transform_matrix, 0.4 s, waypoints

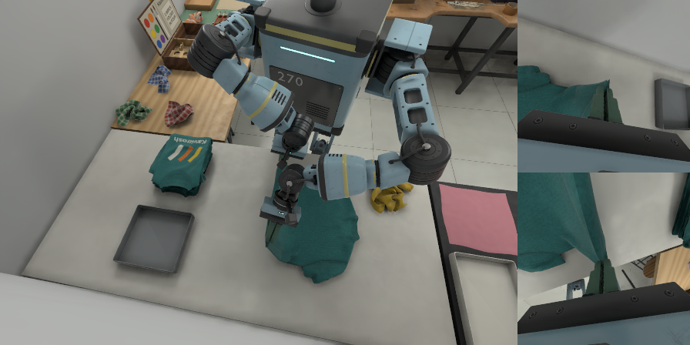R 297 21 987, -10 -24 -96, 28 -94 21, 4. L 576 106 981, 64 -2 -77, 21 -96 20, 3. Base. Camera 782 201 1741, -45 -26 -86, -45 89 -3
right matrix: 0.954 0.283 -0.101 0.297 0.252 -0.937 -0.243 0.021 -0.164 0.207 -0.965 0.987; gripper: 0.004
left matrix: 0.743 0.208 0.636 0.576 0.289 -0.957 -0.023 0.106 0.604 0.201 -0.771 0.981; gripper: 0.003
base: 0.000 0.000 0.000

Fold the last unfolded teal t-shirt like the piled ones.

right matrix: 0.952 0.291 -0.097 0.293 0.261 -0.934 -0.244 0.041 -0.162 0.207 -0.965 0.987; gripper: 0.003
left matrix: 0.738 0.220 0.638 0.570 0.298 -0.954 -0.016 0.129 0.605 0.202 -0.770 0.980
base: 0.004 -0.018 -0.008
